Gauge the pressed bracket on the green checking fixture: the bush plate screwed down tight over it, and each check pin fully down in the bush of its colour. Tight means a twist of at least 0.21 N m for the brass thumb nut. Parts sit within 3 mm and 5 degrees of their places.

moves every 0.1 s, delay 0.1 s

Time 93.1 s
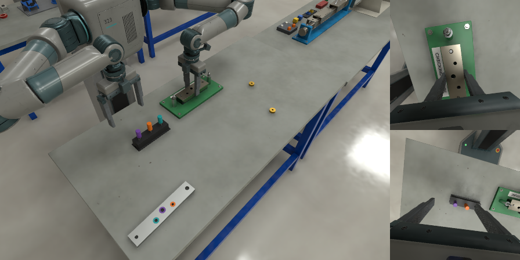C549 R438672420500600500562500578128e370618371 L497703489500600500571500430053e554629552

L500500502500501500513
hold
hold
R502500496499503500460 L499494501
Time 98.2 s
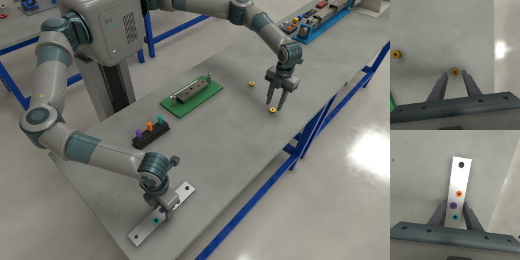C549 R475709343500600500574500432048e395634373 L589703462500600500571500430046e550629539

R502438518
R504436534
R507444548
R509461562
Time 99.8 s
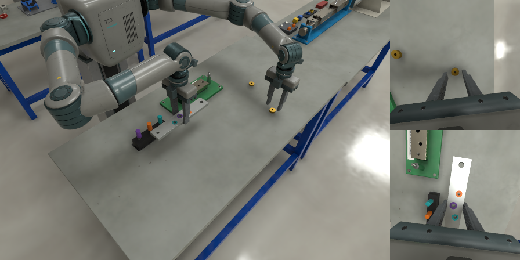C549 R488681427500600499572499431048e418621380 L589703463500600500571500430046e550629539

R511498577e552497532 Le498498494
R511498577e553498536
R511498577501501500500e553496541
R510501575
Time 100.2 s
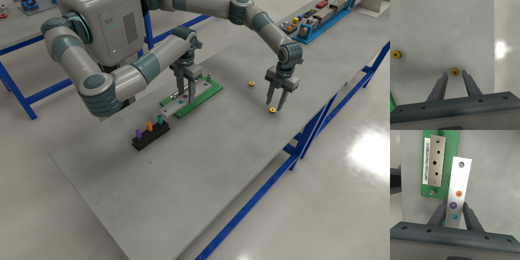C549 R493681455500600499572500431048e437620392 L589702463500600500571500430046e550628539

R510502570
R508504560
R506507548
R503510532
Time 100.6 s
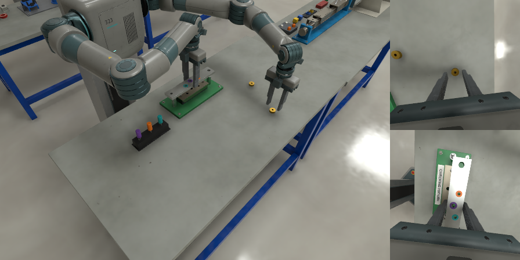C549 R497683483500600500571500430048e457620411 L589703463500600500571500430046e550628539

R502510520
R500508509
R499505504
hold
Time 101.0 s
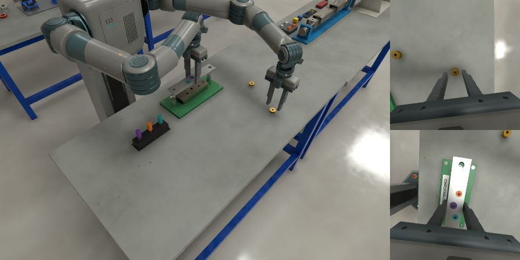C549 R498686490500600500571500430048e460622414 L589703463500600500571500430046e550628539

hold
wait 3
R498499499
R497499498
hold
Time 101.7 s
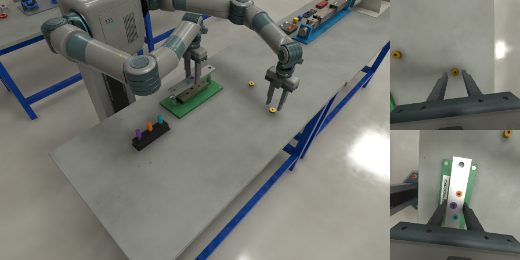C549 R498687490500600500571500430048e460623414 L589703463500600500571500430046e550628539

hold
hold
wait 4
R498499500 L498500500
R498501500 L498502500
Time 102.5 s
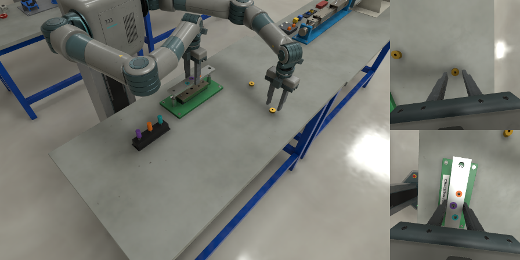C549 R498687489500600500571500430048e460623414 L589703463500600500571500430046e550628539

R498503500500501500500 L498504499
R498504500 L499504499
R498505500 L499504500
R498505500 L498504500
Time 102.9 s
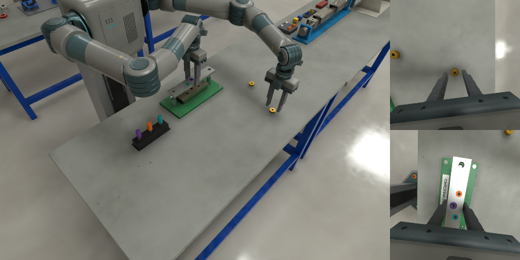C549 R498689489500600500571500429048e460624414 L589705462500600500571500430046e550629539

R498505500 L498505500
R499505500 L498505500
R499505500 L498504500
R499504500 L498504500
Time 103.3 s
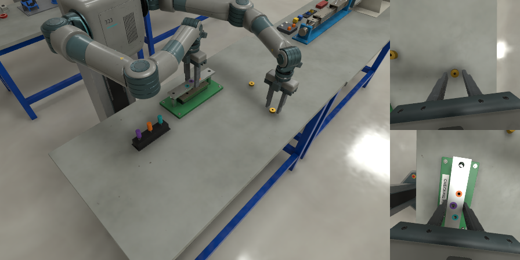C549 R498692489500600500571500429048e460626414 L589707462500600500571500430046e550631538

R498504500 L498504500
R498504500 L499505501
R498505500 L499505501
R499505500 L499505500
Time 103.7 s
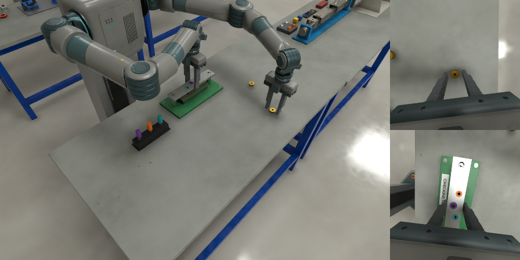C549 R497694489500600500571500429048e459627414 L589709462500600500571500430046e550631538

R499503500 L498503500
R499501500
hold
hold
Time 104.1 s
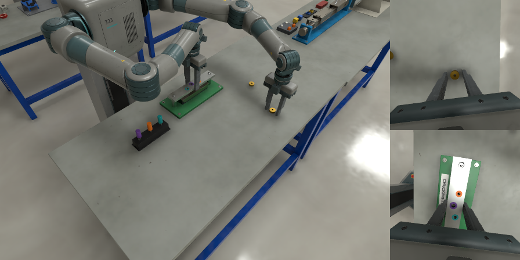C549 R498696489500600500571500429048e460628414 L589710462500600500571500430046e550632538

L499499500500500500469
hold
hold
hold
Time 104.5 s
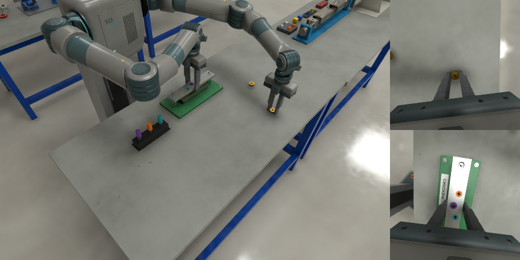C549 R498696489500600500571500429048e460628414 L589710462500600500571500430025e550632538

hold
hold
hold
L498498500
L497498499
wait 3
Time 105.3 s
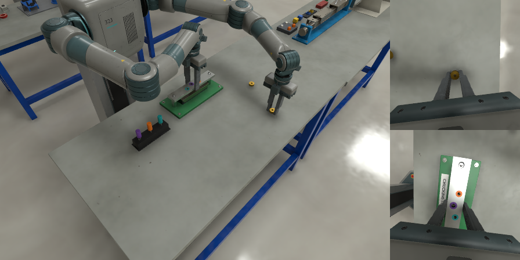C549 R498695489500600500571500429048e460628414 L589710462500600500571500430025e550632538

R499498500
hold
hold
hold
R499499500500500500514
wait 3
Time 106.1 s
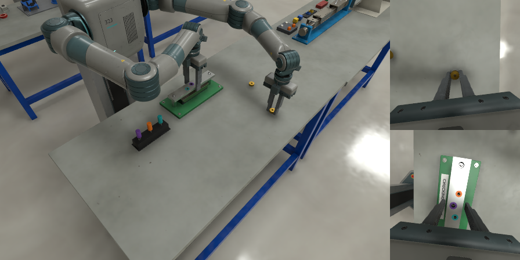C549 R498695489500600500571501429062e460628414 L589710462500600500571500430025e550632538

R498499500
R498492500
R498481499
R498465493
R496452485 L498497501
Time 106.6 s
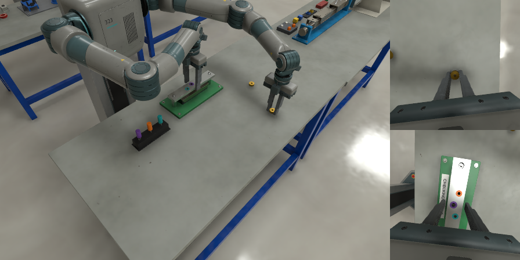C549 R498692489500600500571501429062e459624413 L589710462500600500571500430025e550632538

R493451470 L498489500
R490457456 L498478500
R488470443 L494460500
R486481436 L488446501
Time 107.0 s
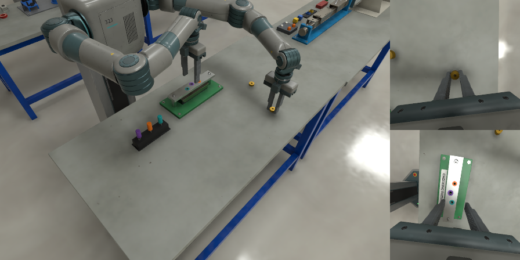C549 R496675478500600501571500429062e450615403 L589706462500600499571500430025e550629539

R485491433499500500500 L475439502
R486496433 L462442504
R486499433 L448455505
R486499432 L437468506
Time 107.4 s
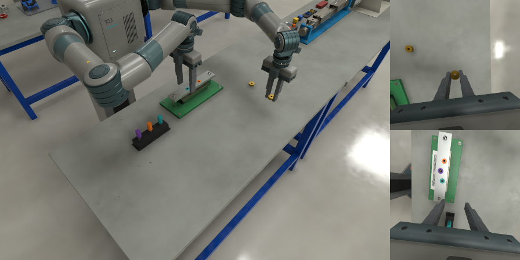C549 R491672453500600500571500429062e433616389 L579685463501600499571499430025e552618546

R486499432 L430483506
R487499432 L427492506
R487500435 L426498507
R487500438 L426499507e499496497
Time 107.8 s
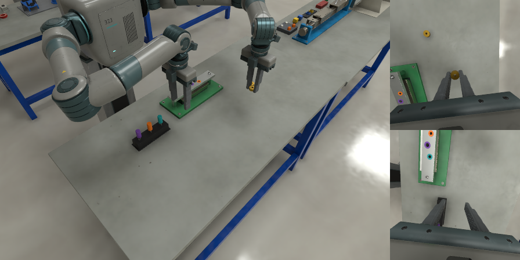C549 R486672428500600500571500429062e415618380 L555679465501600499571498430025e553615551

R489500451 L426500507
R493499466e480498493 L426500507
R496499482e491498497 L426500507
L426500507
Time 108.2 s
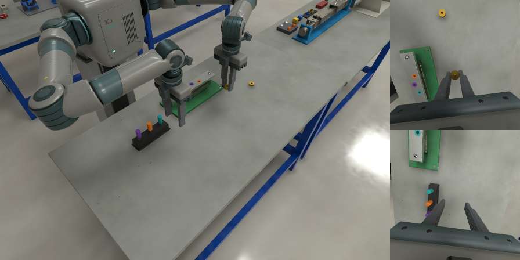C549 R483672412500600501571500429062e407619377 L532679467501600499571499430025e553614550

R499499499 L425500507
L425500506
L428502506
L432504506
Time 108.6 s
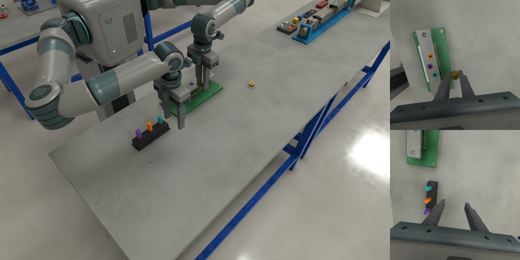C549 R483672410500600500571500429062e406618376 L502679469501600499571499430025e549612538

L442507506
L453509505e488501471
L468511504
L480511503
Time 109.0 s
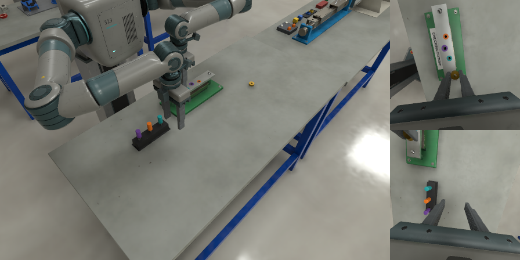C549 R483672410500600500571500429062e406618376 L483682471501600500571499430025e545612527

L490509502
L496506501
L499503501
hold
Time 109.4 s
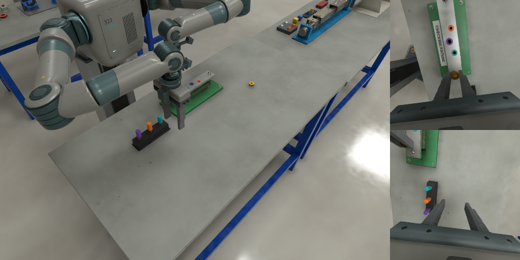C549 R483672410500600500571500429062e406618376 L479685471500600500571500430025e544613525

hold
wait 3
R501499502 L501499502
hold
hold
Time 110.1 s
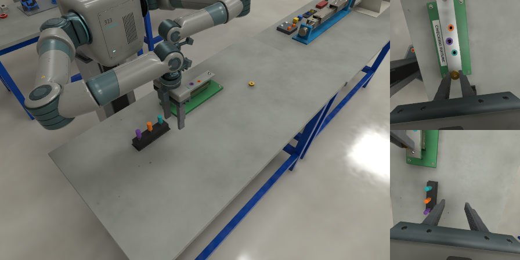C549 R483672410500600500571500429062e406618376 L479686471500600500571500430025e544614525

R500499502
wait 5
L499500500
L498501499
L496502498
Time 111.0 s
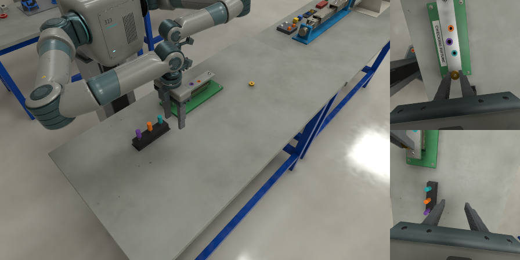C549 R483672411500600500571500429062e407618376 L479686471500600500571500430025e544614525

L496502497
L496503497
L496503497
L496504498
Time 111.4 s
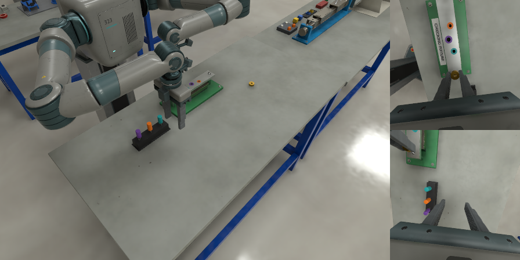C549 R483672410500600500571500429062e407618376 L478687470500600500571500430025e543614524

L497504499
L498504500
L499505500
L500505501
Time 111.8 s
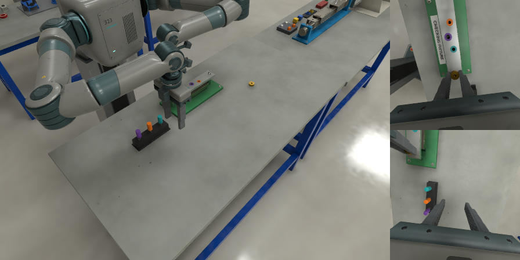C549 R483672410500600500571500429062e407618376 L477689469500600500571500430025e543616522

L500505501
L500504501
hold
hold
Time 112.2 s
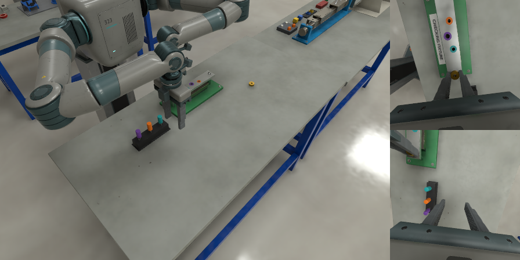C549 R483672410500600500571500429062e407618376 L477691469500600500571500430025e543617522

hold
L500499501
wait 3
L500499501500500500515
hold
hold
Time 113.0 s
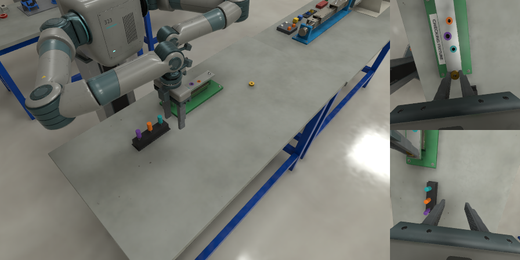C549 R483672410500600500571500429062e407618376 L477691469500600500571500430040e543617522

hold
L500496501
L500487502500499500500
L507479505500495500500
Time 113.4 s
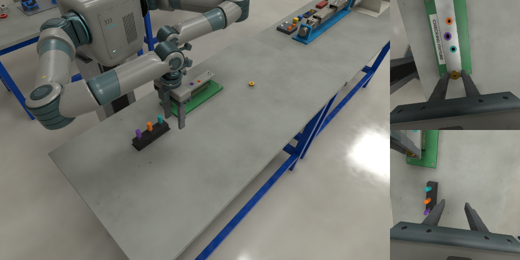C549 R483672410500600500571500429062e407618376 L477689469500600500571500430040e543616522

L523477512500489500500
L541480519500482500500
L556486526500477500500
L564492530500474500500
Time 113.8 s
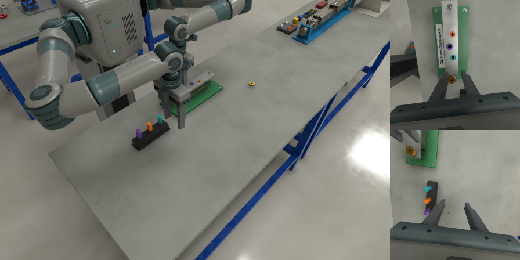C549 R483672410500600500571500429062e407618376 L490682474500600500584500445040e548612536

L567496532500473500500e518500568
L568498531500473499506
L568499531500473499500
L568500531501473499500
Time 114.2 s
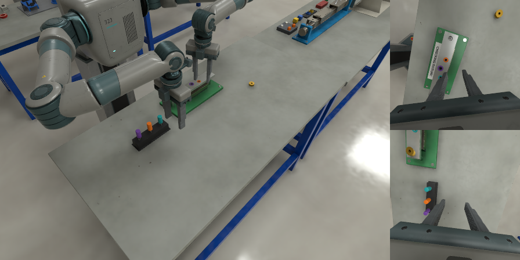C549 R483672411500600500571500429062e407618376 L515681485500600500597500476046e554613561

L568500531501473500500
L568499531500473499500
L568499531500472499500e498502545
L568501531500472499500
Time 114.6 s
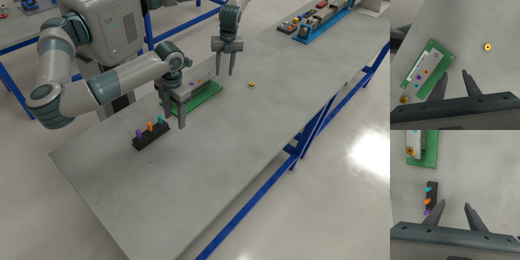C549 R483672411500600500571500429062e407618376 L540681496499600500599501511046e555615580

L568505530500473499500
L565513528500473499500
L557526525500474499500
L546536521501476499500
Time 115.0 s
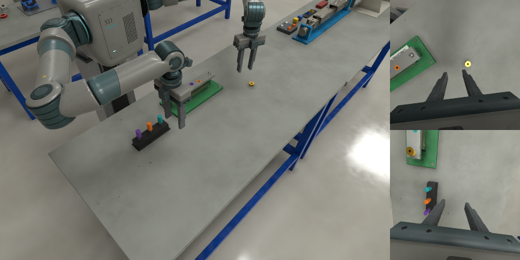C549 R483672411500600500571500429062e407618376 L564686507499600499590501544046e553618592

L530539514501480499500
L516536507500485499500e501515498
L505529502500490498500e501509496
L501520500e501507497
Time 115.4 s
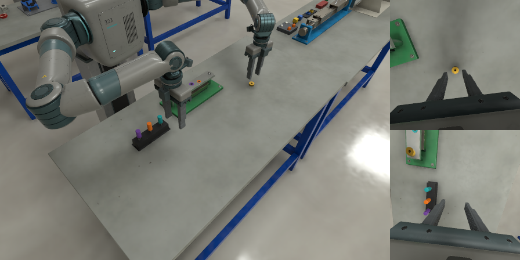C549 R483672411500600500571500429062e407618376 L573699511499600500578501562046e553624593

L499511499500498499500
L498506499
hold
hold
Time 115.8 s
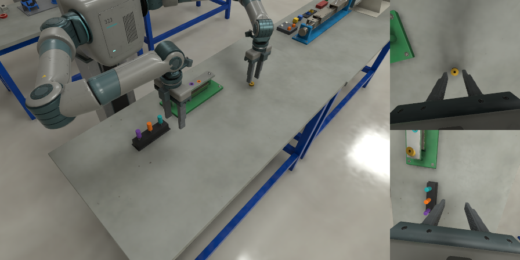C549 R483672411500600500571500429062e407618376 L573703510500600500577500564046e553625593

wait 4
L498498500
hold
hold
hold
L499507500
L498515500
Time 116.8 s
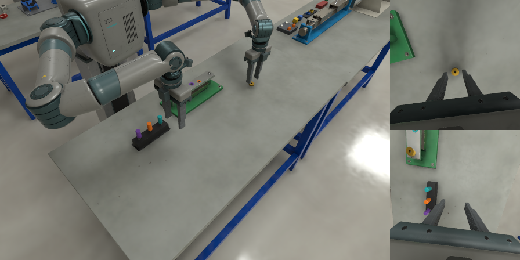C549 R483672411500600500571500429062e407618376 L572703510500600500577500564046e554625593

L498520501
L499518501
L499511501
L499504500
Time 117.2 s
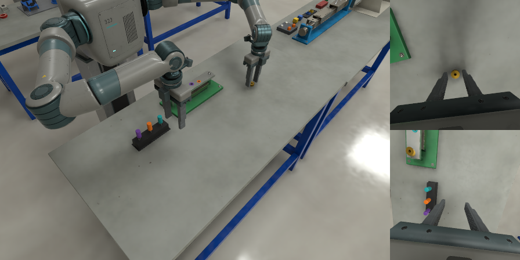C549 R483672411500600500571500429062e407618376 L572709510500600500577500564046e554628592

hold
L499498500499500500469
hold
hold
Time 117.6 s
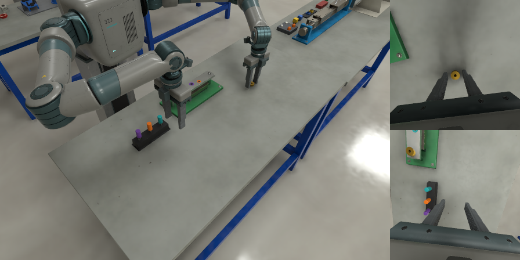C549 R483672411500600500571500429062e407618376 L572710510500600500577500564029e553628593

hold
hold
hold
R498500510500488500484 L498488500500497499500
R497501519500476500500 L497475500500494499500
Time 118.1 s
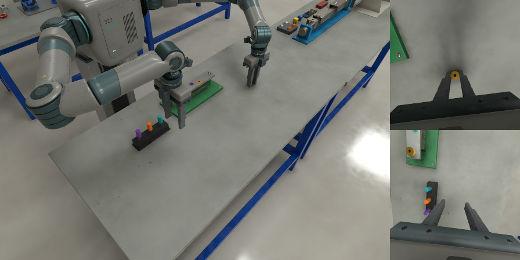C549 R483672411500600500573500432047e407618376 L572710510500600500577500564026e553628593

R496501528500465500500 L493456500500487500500
R495501530500461500500 L486444500501481501500e499475502
R495501532500459500500e514503505 L473439500501477500500
R496502532500459500500 L459444500501475500500
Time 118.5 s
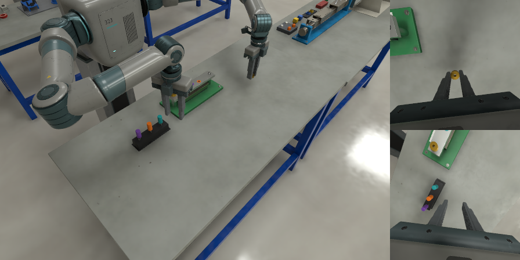C549 R482673421500600499594500466046e410619377 L569695510500600499565500576026e553623594

R496501532501459500500 L445457499500474500500
R495503533501459500500 L435472500500474501500
R496502533500458500500 L429485499500474501500
R496502532500458500500 L427494499501475502500
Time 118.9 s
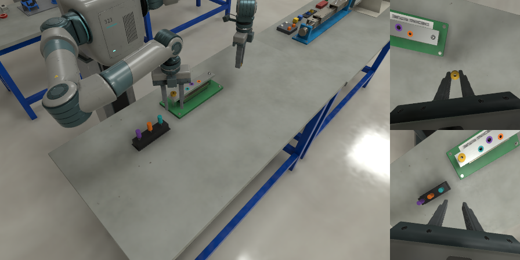C549 R481674434500600500597500525046e417621380 L546680510501600499533500594025e552613595

R496502532500458500500 L428500499501475502500
R495502532500459500500 L432504499500477501500
R496502533500459500500 L442507500500480501500
R496502533500459501500e521501511 L454509500500484501500
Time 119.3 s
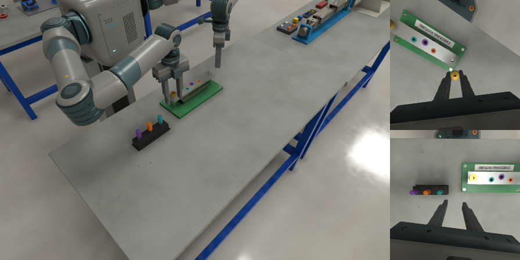C549 R480675446501600499571500570046e424622384 L523681510501600500504500600025e553612588

R496503532500459501500 L469511500500490502500e502504484
R496504532500458500500 L481512500500494501500e502504490
R496504532501458500500 L491509500
R495506532501459500500e519496513 L495506500
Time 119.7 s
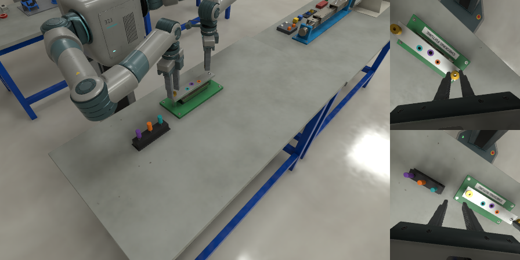C549 R479677457500600500526500597046e432623388 L515685510500600500494500600025e554613584

R495508531500459500500e518493512
R496510528500462500500 L498501500
R496511522500471500500 L499500500
R497512515500482500500
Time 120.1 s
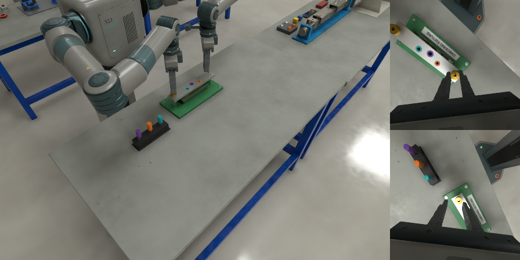C549 R478680467500600500482500598046e438621392 L514686510500600500494500600025e554613584

R498509507
R499506503501497500500
hold
hold
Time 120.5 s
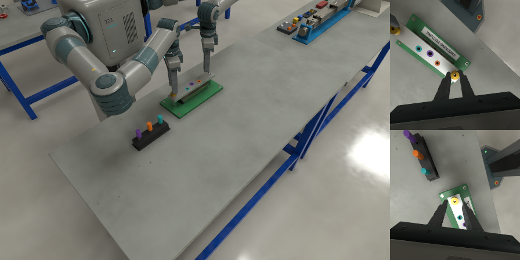C549 R478683470500600500471500596046e441624394 L514686510500600500494500600025e554614584

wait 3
R498500499
R497500498
hold
hold
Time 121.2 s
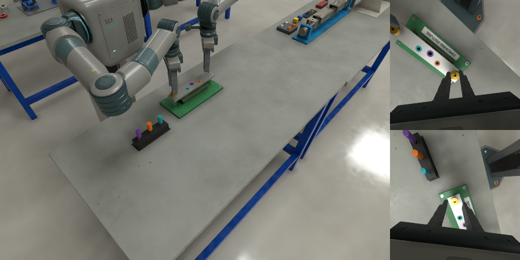C549 R478683469500600500471500596046e440624394 L514686510500600500494500600025e554614584

hold
hold
R498501500 L500500500
R498504500 L502501500
R498506499 L504501500
